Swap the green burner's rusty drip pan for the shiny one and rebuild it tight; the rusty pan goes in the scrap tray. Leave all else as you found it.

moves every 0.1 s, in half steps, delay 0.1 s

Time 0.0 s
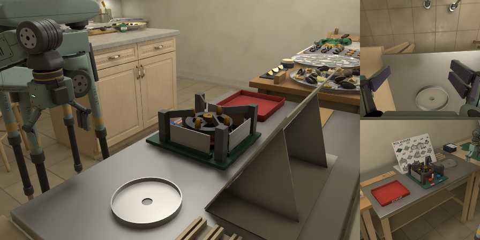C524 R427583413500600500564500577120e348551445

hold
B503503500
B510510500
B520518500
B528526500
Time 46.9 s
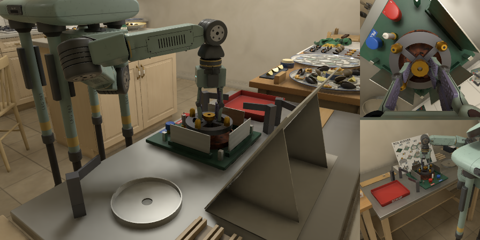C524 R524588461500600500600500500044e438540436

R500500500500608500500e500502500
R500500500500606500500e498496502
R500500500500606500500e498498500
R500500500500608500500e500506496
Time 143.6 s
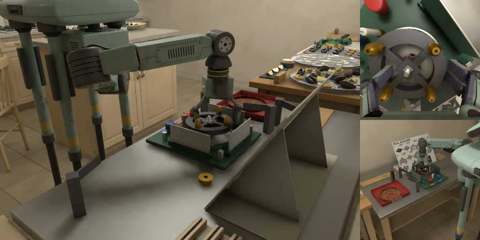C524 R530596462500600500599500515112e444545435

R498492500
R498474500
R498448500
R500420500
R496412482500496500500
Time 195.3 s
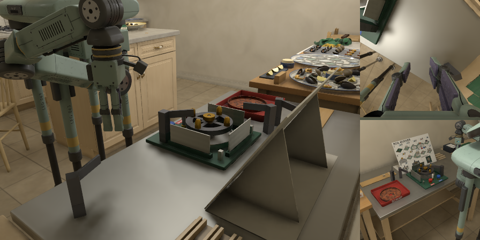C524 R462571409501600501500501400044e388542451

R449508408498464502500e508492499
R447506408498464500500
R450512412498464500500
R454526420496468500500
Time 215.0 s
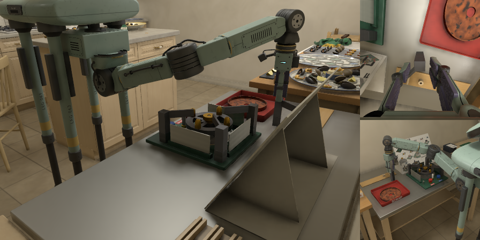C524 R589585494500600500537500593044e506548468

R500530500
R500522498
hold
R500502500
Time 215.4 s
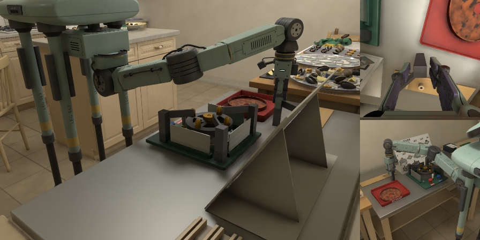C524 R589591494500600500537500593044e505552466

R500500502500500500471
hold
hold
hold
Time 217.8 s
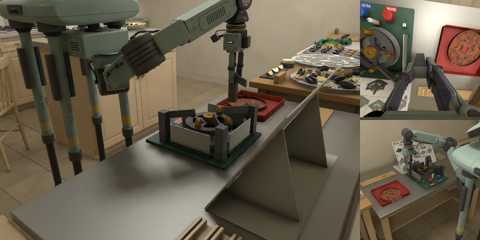C524 R544567495500600500551500586026e477539448

R394474504500512502500
R398490501500510502500
R420530501500508502500
R452566500e459530474
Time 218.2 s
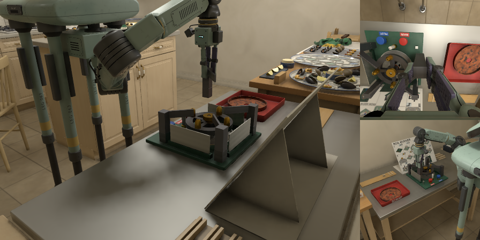C524 R523564496501600500557500582026e462537442

R478570500500502502500e476530480
R492550501e491524487
R498524502e497514492
R500506500e500504498
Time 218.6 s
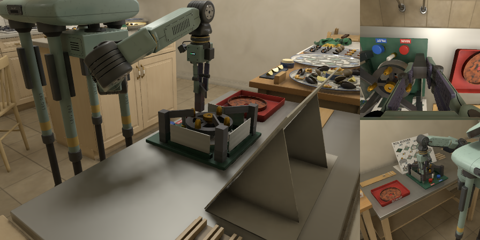C524 R518577496500600500558500581026e456543437

Re498498500
hold
hold
R500500500500502500500
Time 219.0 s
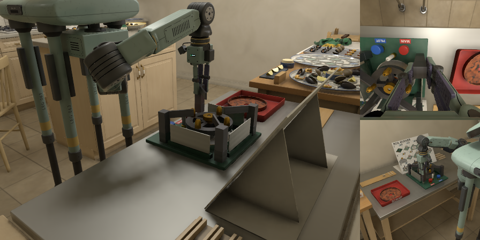C524 R518578496500600500558500581026e456544437

R502502500
R502504500
R500506500
R500508500
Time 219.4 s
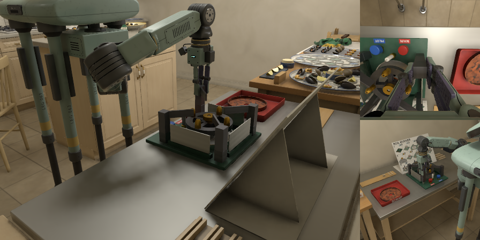C524 R519579496499600500559500581026e456544437

R500508500
R500506500
R500506500
R500506500
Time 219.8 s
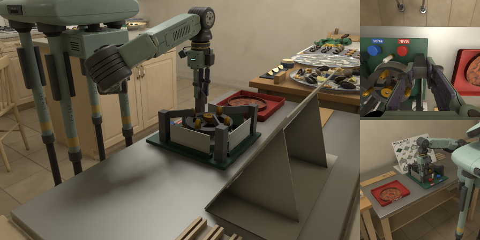C524 R519582496500600500559500581026e456546436

R498508500
R498508500
R500508500
R500506500
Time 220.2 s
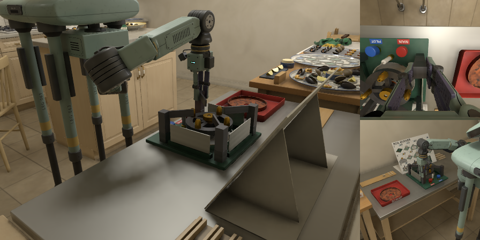C524 R518584496500600500559500581026e456547436

R500506500
R500506500
R500506500
hold
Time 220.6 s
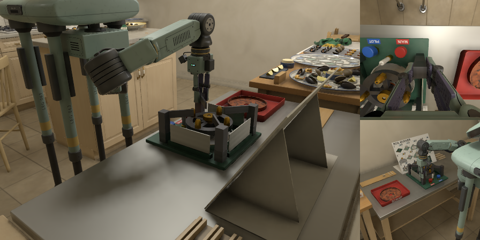C524 R519586496500600500559500581026e456548436

R500502500
hold
hold
R500496500
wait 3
R500500500500500500512
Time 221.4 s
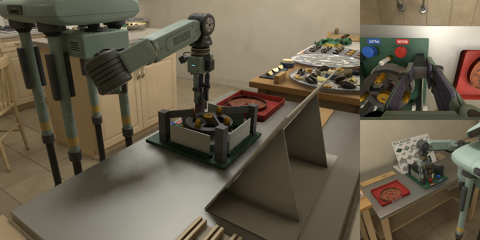C524 R519586496500600500559500581026e456548436

hold
hold
hold
R500494500
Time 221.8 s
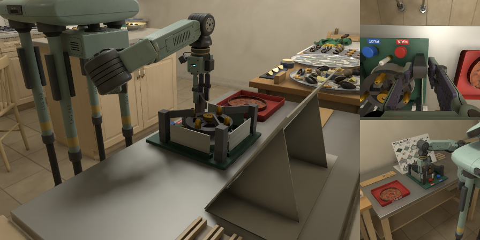C524 R519586496500600500559500581038e456548436

R500476500
R500454504500502500500
R501430512500508500500
R504420524498516500500
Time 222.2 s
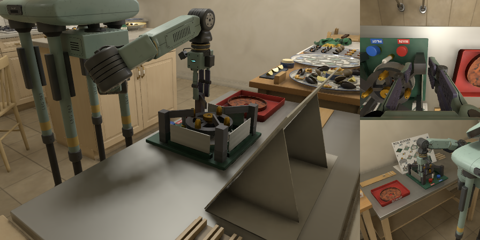C524 R519581496500600500559500580038e456545436

R508434539498524500500
R511456549500532500532
R513466553500534500500
R513468555500536500500e533466531
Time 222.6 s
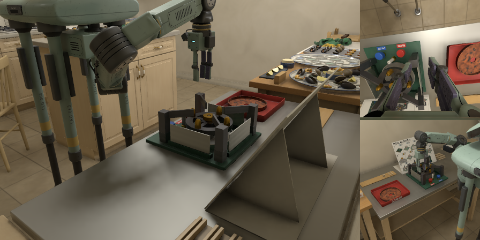C524 R520567504500600499572501569038e460534443

R511470553502534500500e549490526
R511472553502534500500e551494525
R511470553500536500500e549490530
R511470553500534498500e543486532
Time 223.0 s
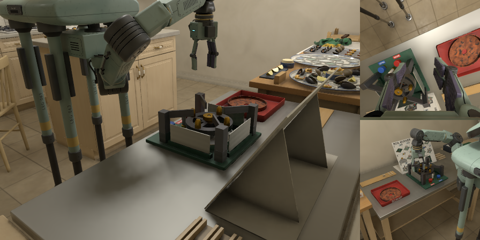C524 R523560516499600500588501548068e469528450

R511470553500534498500e543488534
R511472551500532500500e542488536
R510476543502528500500e531488531
R507482531502520500500e522492522
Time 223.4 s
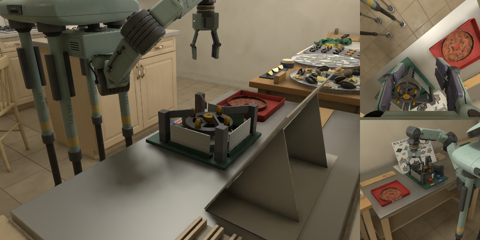C524 R525554527500600500597500525070e478525457

R503492516500510500500e513498511
Re504502502
hold
hold
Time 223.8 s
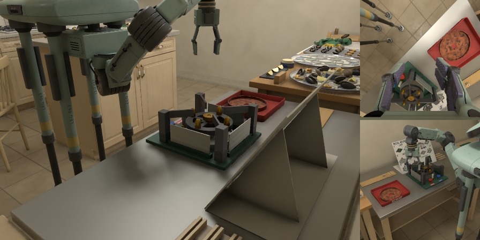C524 R526552531500600500599500515070e482524460

hold
hold
hold
hold
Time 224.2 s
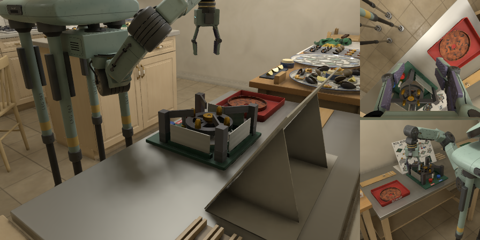C524 R526552531500600500599500515070e482525460

hold
hold
hold
hold
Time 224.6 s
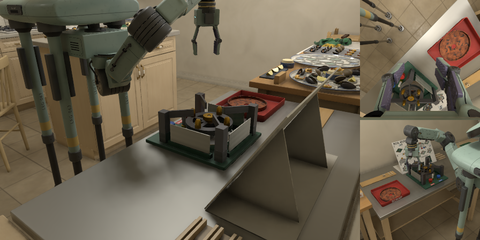C524 R526552531500600500599500516070e482525460

done
